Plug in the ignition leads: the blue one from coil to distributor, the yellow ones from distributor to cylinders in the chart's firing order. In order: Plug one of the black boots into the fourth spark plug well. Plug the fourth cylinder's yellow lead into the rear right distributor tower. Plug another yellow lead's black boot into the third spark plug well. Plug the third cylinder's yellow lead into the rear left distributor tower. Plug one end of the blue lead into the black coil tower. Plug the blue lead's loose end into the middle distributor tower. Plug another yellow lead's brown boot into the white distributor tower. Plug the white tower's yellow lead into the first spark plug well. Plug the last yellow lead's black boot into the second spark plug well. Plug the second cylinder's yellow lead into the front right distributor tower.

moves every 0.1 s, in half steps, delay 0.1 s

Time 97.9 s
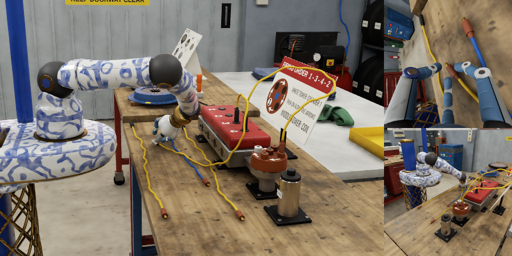C518 R475647664452564560541577450030t500477647i520512647m480512647e486562561

R500522500
R500516500i501502500
Rt500501499i498503500m502503500
Rt500506498i493502499m506502499
Rt500510496i488499496m511499496
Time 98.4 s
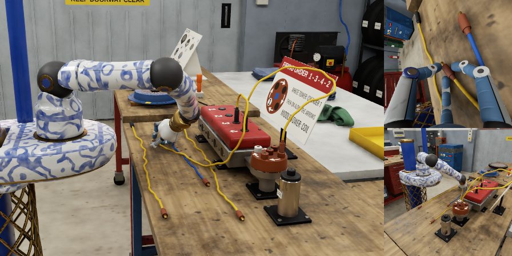C518 R474651663452564560541577450024t500478646i518505644m482505644e486565562

Rt500512495i485497494m514497494
Rm512498495
Rt500506498m512498496
Ri488498495
Rm512498495
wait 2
R501474502m512499495
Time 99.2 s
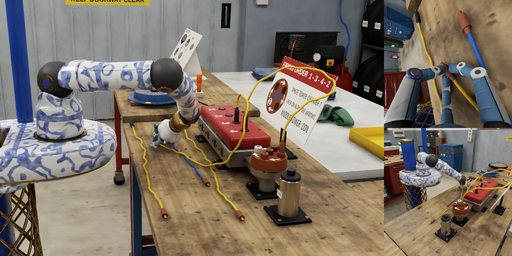C518 R474652664452564560541577450012t500486644i513503643m486503643e486565562

R500444497497498500500
R498424481492494499500i487497494m512497494e485436491
R496418462486486498500t500503499
R494422446479478499500m513497494
R494430436476474498500i486497493
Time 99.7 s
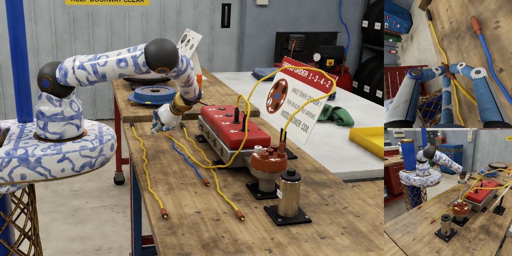C518 R473634658449569551545572447011t500488643i513504644m487504644e483551561

R495438428476472496500t500502499
R498446423478468494500m513497493e473442501
R501456423482466493500e476456496
R504466421485466491500e475462494
R504470421485464491500e474464492
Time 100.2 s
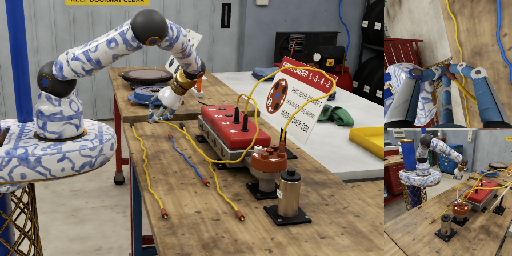C518 R472621639444579524562560449011t500488643i513504644m487504644e475533560

R504470421487464490500e474466492
R506472420487464490500m514497493e470464490
R508472418489464489500e467464490
R512468417489464486500e462462487
R518466415488464484500e457460483
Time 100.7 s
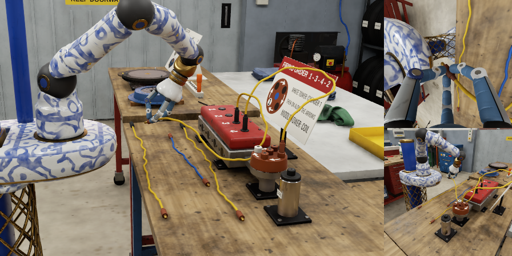C518 R474612614451587495583546469011t500488643i513504644m487504644e466522557

R527462414491466482500e450458481
R534460413493468481500t500501500e442458477
R541458415496472478500i485497493e438462475
R547456421497474477500i485497492e435466475
R554456423499476476500e438472475
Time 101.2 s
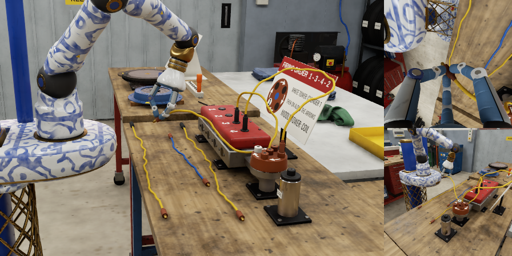C518 R483601590472593478596527492011t500487644i513504644m487504644e451511550

R558456425500478474500m515498492e439478474
R561456428502480473500e442484471
R563456431504482472500e448492469
R568458437505482471500e457498467
R574460445507484469500e466506466
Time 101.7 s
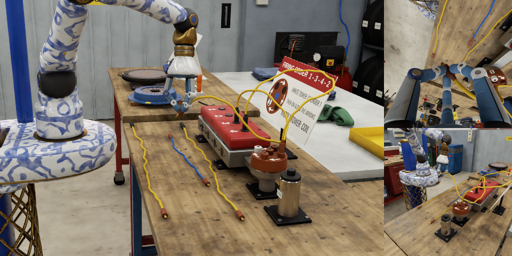C518 R500589569501597477599502512011t500487644i513504644m487504644e435506542

R582464459511486469500
R588468477514486466500
R593476496516490465500
R594484513517492467500i484498492e522528476
R595490525520494467500e530532477
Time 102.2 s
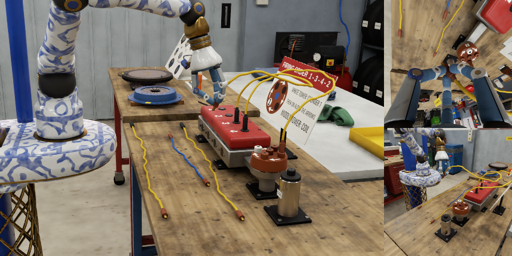C518 R522581562529595489594473521011t500487644i513504644m487504644e431510534

R597498531523496467500e537534482
R594514533521494471500e546538487
R593534532517494477500t501500500e553544490
R586552527515494481500e559550492
R577566524512494486500e559554495
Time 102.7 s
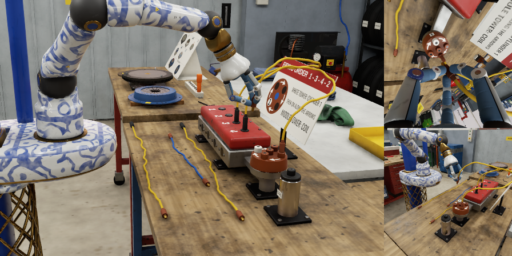C518 R551584569555583508582445518011t500487644i513505644m487505644e443520529

R564570521509496488500m516498492e556552500
R552570518505498491500
R537562515
R526550510i484497491
R513530507
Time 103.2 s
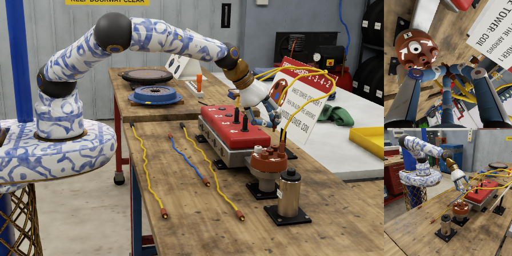C518 R567601573560579513577438518011t500487644i513505644m487505644e457533530

hold
hold
hold
hold
R497510500501500502500
R496520498
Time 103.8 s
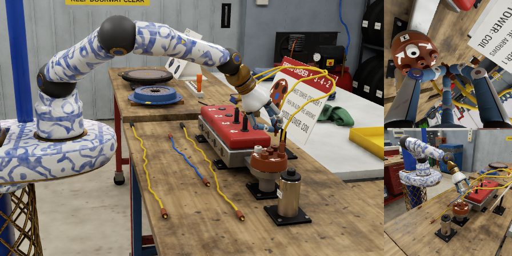C518 R568604573560579513577438517011t500487644i513505644m487505644e459535531

R499522498500500503500
R499522498
R499520498e504514495
R499516498
R499512498t500499500i483498491
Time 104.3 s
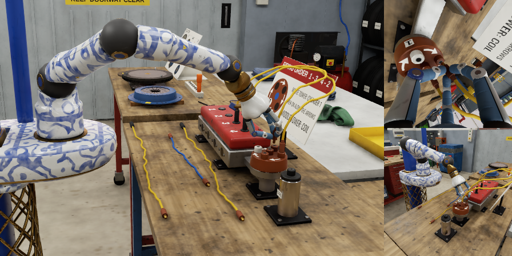C518 R567610573559580513578440517011t500487644i513505644m487505644e460537530

R500510500m517499491
R500506500
Ri484497491m516498492
Rt500505498i489496495m511496495
R500502500500500503500
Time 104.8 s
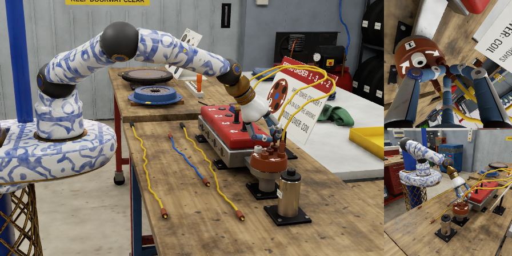C518 R567612573559579513578439517012t500486644i513505644m487506644e461538530

hold
Ri488496494m512496494
Rt500502499
Ri487495493m514495493
Ri486495493
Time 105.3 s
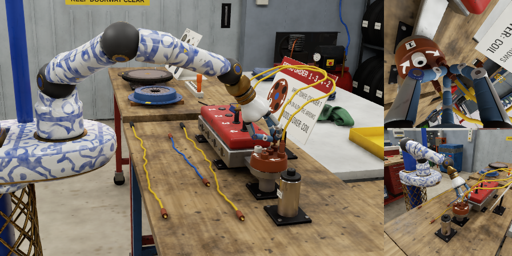C518 R567612573558580513578440517010t500489643i513505644m486506644e461539530

R500504500
R500508500
R498508501499500498500m514496493
R498508504493500498500
R500506503i486496493
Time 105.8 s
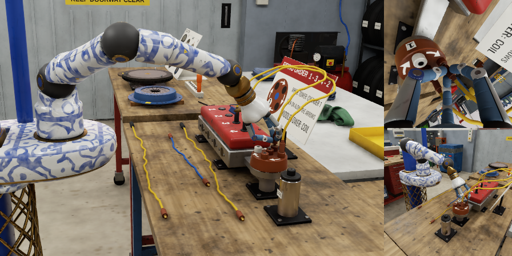C518 R567612573559580513578440518010t500489643i513505644m486505644e461538530

R502506499506500505500
R502506496515500509500i486496492
R503506498503500508500i485497492
R501506502492500503500m514495493
R498506501495500496500
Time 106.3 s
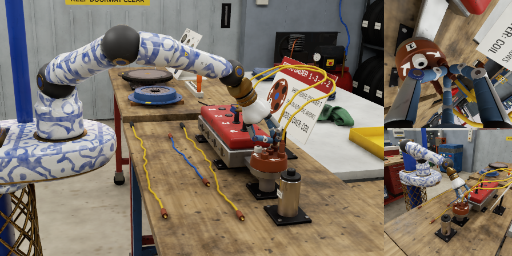C518 R567613572556581515580442516010t500490642i513505644m487506644e462540530

R496508501501500492500
Rm515496492
hold
R498506501500500500500
hold
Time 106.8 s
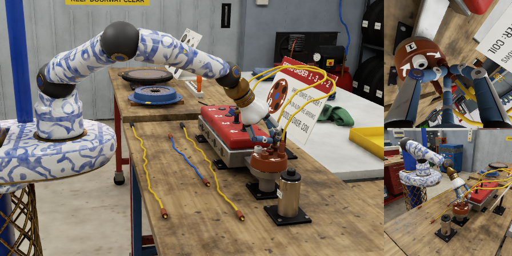C518 R567613573560579513577439517010t500490642i513505644m486506644e461538530

Rt500500499i485497492
hold
R500504500t500501500i491498496m509497496
R500502500t500500501i499500500m501500500
R502496499499500506500i501500500m499500500
R504490499497500515500t500498500i501501500m499501500
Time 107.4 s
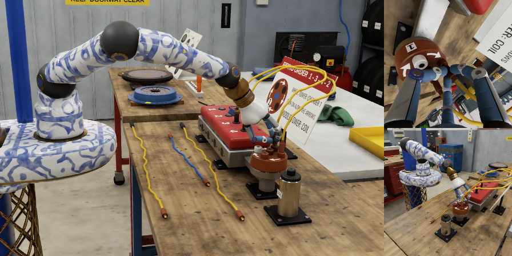C518 R567613573560579513577439517010t500490642i513506644m486507644e461538530

R508484501494500522500t500498500m499501500
R508482501492500526500t500498500i500501500
R508482501492500526500
R508482501492500526500
R510482503494500525500t500498501m501500500
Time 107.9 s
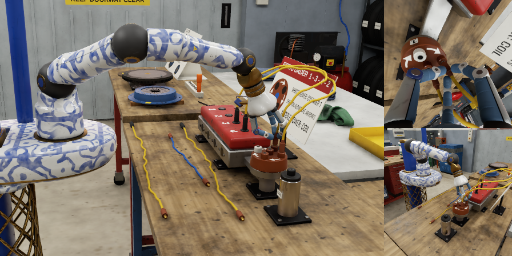C518 R568610573543590510588456520015t500487643i515507644m484508644e467540536

R510484503493500523500t500498500
R506488501493502518500t500495502i502502501m499501501
R501494502497502510500t500494503i503503502m497503502
Rt500494503i503503502m496504503
Ri503502501m496504502
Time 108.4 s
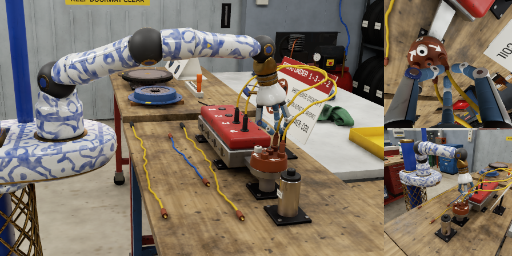C518 R569606573525597506594474521020t500483645i516508645m484508645e475544547

Rt500503501i497499501m503499501
Rm505497500
Rt500505500i496498500
Rt500505500i495497500m505497500
Rt500505500i495497500m505497500
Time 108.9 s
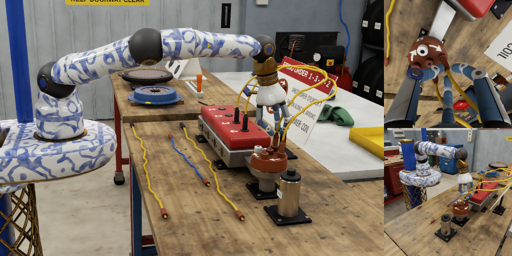C518 R569606573525597506594474521019t500483647i515509647m485509647e475544547

Rt500505500i495497500m505497500
Rt500506497i491495495m509495495
Rt500514492i482490488m518489488
R497504500t500509495i489494493m512493493
R492510499t500505498i493497497m507496497e495504486
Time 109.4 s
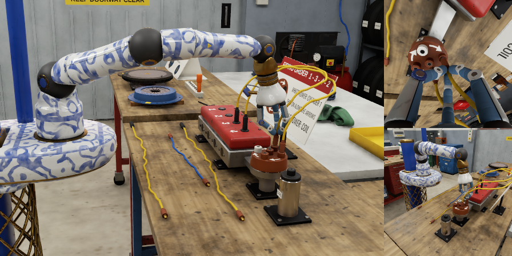C518 R569606573525597506594474521005t500489646i509505646m491505646e475544547

R490520497
R495532496
R499540498t500506498i492496496m508495496
R500542500i491495496m509494495
R500544497t500505498i491492495m511492494
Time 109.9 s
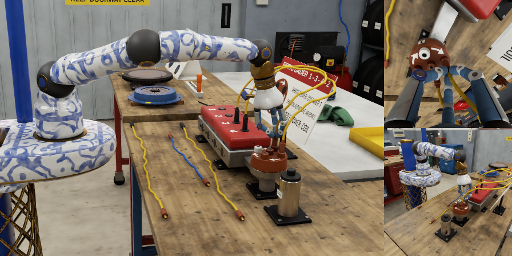C518 R567609573526596506594473521005t500492645i509507646m490507647e475544545

R499542498t500504498i490490495m512491493
R500540497t500504499i489489495m513490492
R506540495t500504499i488488494m515489491
R509538495t500505498i487487493m516488490
R512540499i486486493m516487490
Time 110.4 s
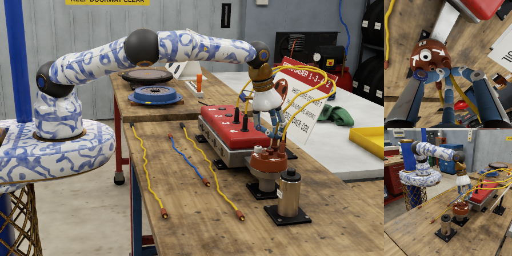C518 R567610573527596506594472521005t500495643i509510644m490509647e474544544

R512540503t500506498i485486492m517487489
R506540505t500508497i484486491m518487488
R505540506i483485490m519486487
Rt500509496i482484489m520486486
Rt500510495i481484488m521485485
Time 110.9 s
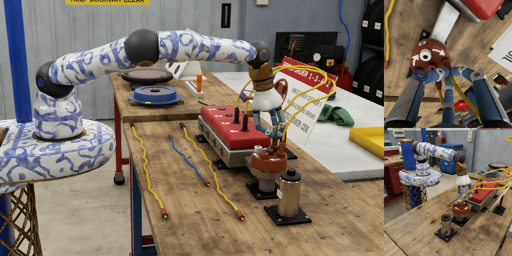C518 R567610573527596506594473521005t500495642i509510644m490508647e474544544

Ri480483488m522484484
Rt500511495i479483487m523484484
R505534504t500512494i478482486m524483483
R502520503t500513493i477482485m525483481
R501510502i476481484m526482481
R500500500t500514491i475481482m527482479
R498496501t500516490m528483478
R497498500i474481480m529483477
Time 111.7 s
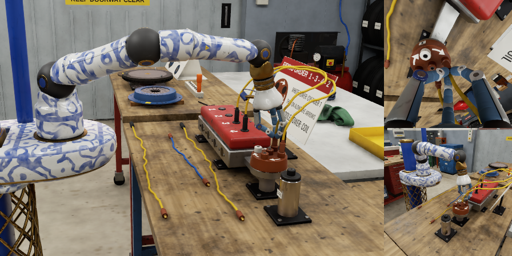C518 R567609573526596506594474521004t500494644i508509645m489506647e474543545

R497498500t500515491i476482482m527485479
Rt500504497i488489491m515492489e501506494
Rt500490501i505499499m498501497
Rt500484503i512503501m491506500
Rt500482503i513505501m490508500
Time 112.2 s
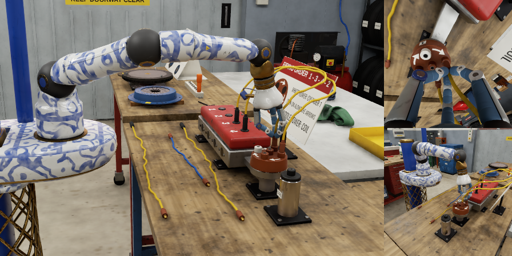C518 R567609573525597506594474521004t500493644i508508645m489505647e474544544

Rt500491502i509504502m492506501
Ri503502501m497502501
Rt500501500
hold
hold
R484482495
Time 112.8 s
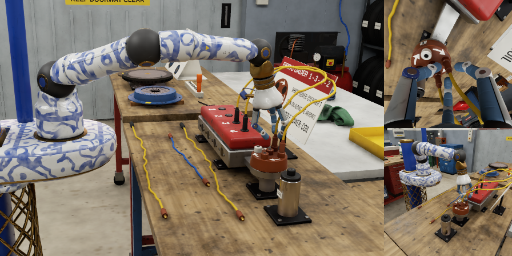C518 R567609573525597506594474521031t500477647i520512647m480512647e474544544

R465460491m500500499
R446442486500498500500
R435434487497496502500
R429446489491488507500e451452480
R430462494485478509500e461462489
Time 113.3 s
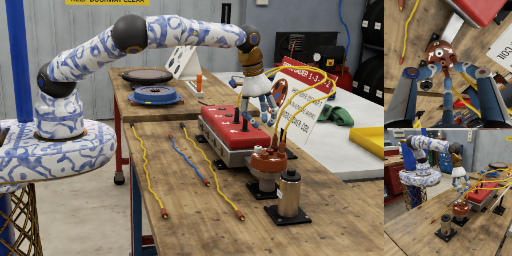C518 R556597570525597505594474523030t500477647i520512647m480512646e464533539

R434474496480472513500e470466498
R436480499478472514500e477470503
R438484502478472514500
R440486501478472514500
R440486501480470513500
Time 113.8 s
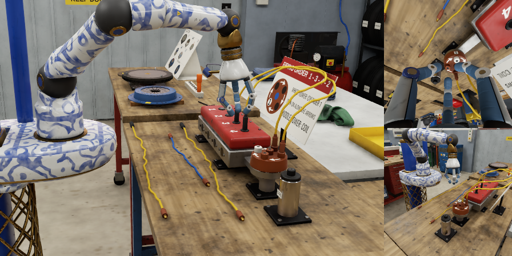C518 R537590570516598492587490548030t500477647i520512647m480512646e455523538

R443488501479470512500
R447494503477472513500e485482509
R452500504478472514500
R458506505478472514500
R462510507479472512500
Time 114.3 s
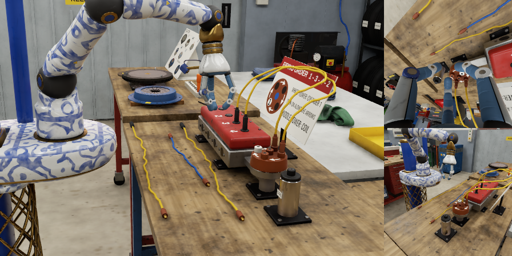C518 R522588570509596475570511570030t500477647i520512647m480512646e450516540

R466516508479472512500
R471522508480472513500
R477528510480472513500
R481534512479472512500e525510516
R485540514479472512500e533516517
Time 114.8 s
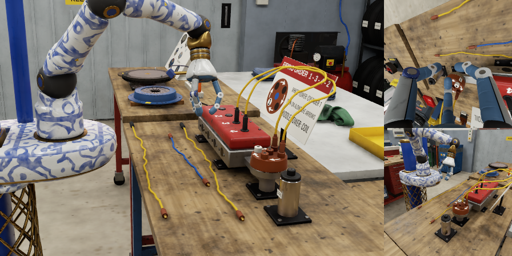C518 R513593572508591458547534582030t500477647i520512647m480512646e451514545

R490544513479474512500e537518522
R494548515479472512500e540520525
R495552514479472512500e541524527
R497554515480472510500e542528528
R497552515480472510500e540532529
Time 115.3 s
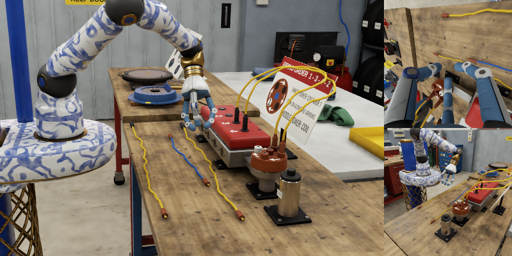C518 R511605575511581443519555581030t500477647i520512647m480512646e461520551

R495552514479472512500e540534532
R497554515479472512500e541536534
R497554515480472510500e540536535
R495554514480472510500e537538535
R496562511485476509500e536546533
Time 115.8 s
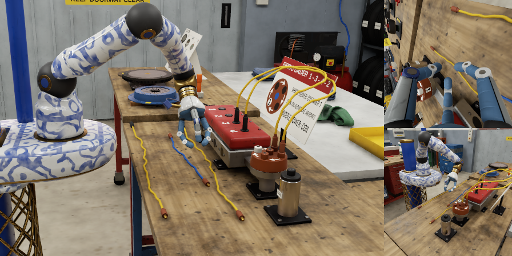C518 R510620579520570431491571570030t500477647i520512647m480512646e473529560

R497570510488482507500e535554529
R498566507492490503500e530552522
R498554501
R499532498
hold
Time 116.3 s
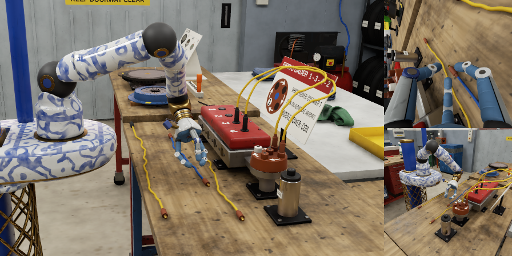C518 R510636580526564427478577560030t500477647i520512647m480512646e482542567

hold
hold
hold
R519512495
R537524489
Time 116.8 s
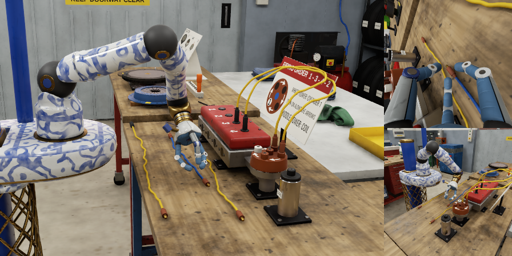C518 R510639580526564428478577560030t500477647i520512647m480512646e482543568

R536534487501502502500
R524536492e510532497
R507530492e508526497
R492524493e505518496
R492524499
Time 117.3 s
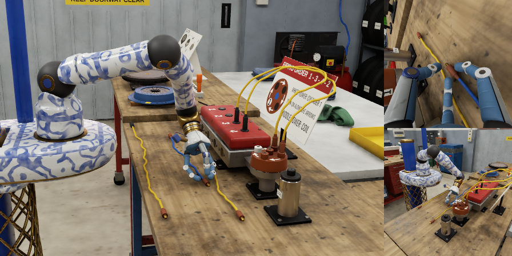C518 R517646578524564428478576561030t500477647i520512647m480512646e484550567

R498524501
R503516500
Rm499505502
Ri501506502m498506503
Rm497507504
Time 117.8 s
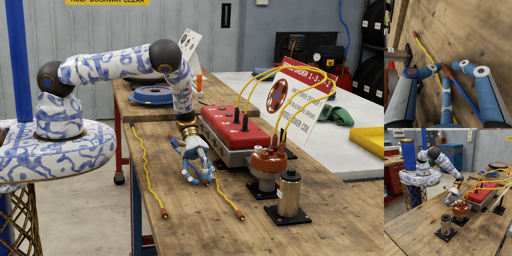C518 R516651578525564428479577561026t500477647i520505645m481506644e485553568

Rt500503500i497506502m500506503
Rt500503499i496505500m501505501
Rt500507497i491501497m507501498
Rt500511495i486498494m513498495
Rt500509497i488498496m511499496
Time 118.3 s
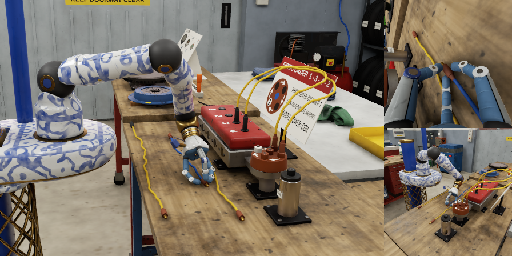C518 R516651578525564428479577561019t500481645i516504644m484505644e485553568

Rt500507498i489498496m511498496
Ri488498495m512498495
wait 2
R500476500t500505497
R501448494500500497500
R501438469504504489500t500503498i488497494m512497494e476448466
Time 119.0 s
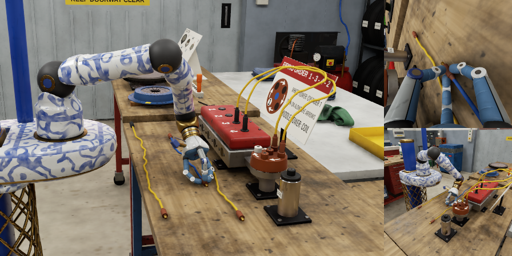C518 R516649577525564428478576561011t500488643i513504643m487504644e485551568

R503446442507510479500t500502499i487496494e467448444
R506462420509514473500e464456437
R504476411510514470500i487497494m513497494e463466435
R505484408508514468500e461472437
R506486407510516467500e458476436
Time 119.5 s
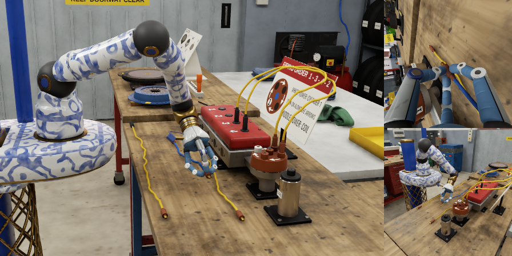C518 R517637563531563429497575566010t500488643i513504644m487504644e476538553

R506486407511516469500i487497493e456478440
R506484407510514467500e454478444
R505484408510514467500e453484445
R505484408511516469500i486497493m513497493e450490445
R508484413513514467500e451492450
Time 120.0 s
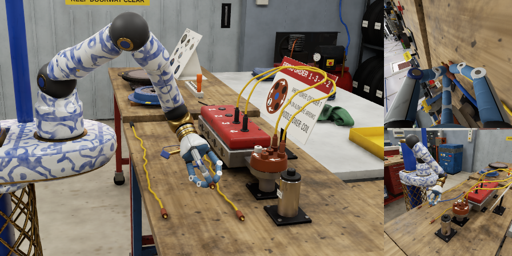C518 R519633534541558430532563571010t500488643i513504644m487504644e463533537

R512480420514514469500t500501500e450492455
R512478427517514469500
R514478436520514470500
R517474447522512473500i486498493
R521472456523512474500m513498494
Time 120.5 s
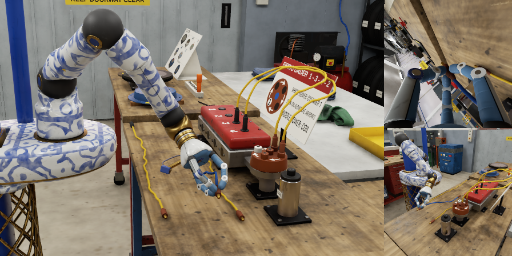C518 R522627513548555431558539572011t500488643i513504644m487504644e450530525

R522470466526510475500
R524468476528508478500e454492477
R527466486530508480500
R528466494531506481500i485498492
R528466504532504483500
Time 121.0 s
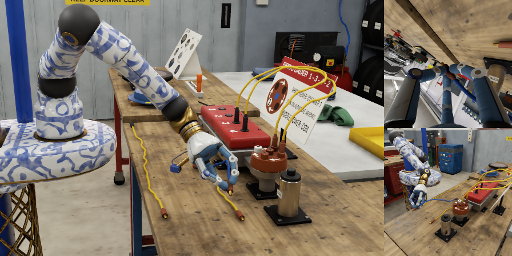C518 R528619504554559441570506571011t500488643i513504644m487504644e438528519

R529464508533504484500
R530464510533504484500
R531464511535504483500
R531464511535504486500m513497493
R531466514536504487500e487504493
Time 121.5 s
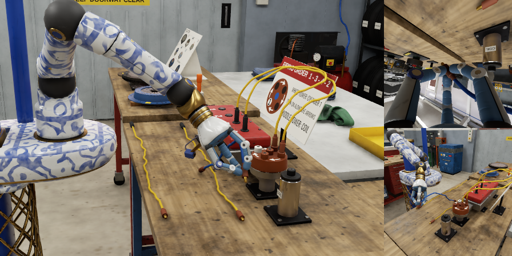C518 R537609506563566458572472564011t500488643i513504644m487504644e430525518

R536468520535504490500t500501500i484499492e495506494
R540470522536504495500e509506498
R545472526537504499500e518514497
R548474529535504503500e525528490
R547478532536504507500m514498494e535540486
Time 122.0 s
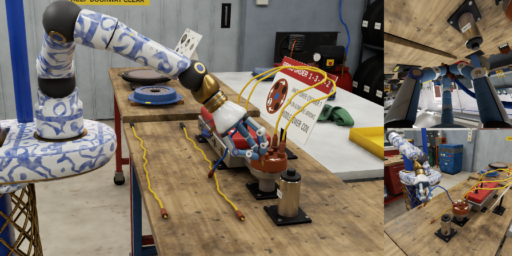C518 R548601513566572479571448546010t500488643i513504644m487504643e431527517

R549480538536504510500e544548489
R549484538535504513500
R549488538534502514500m514497493
R550504535529502511500i483499492
R549522530522502508500
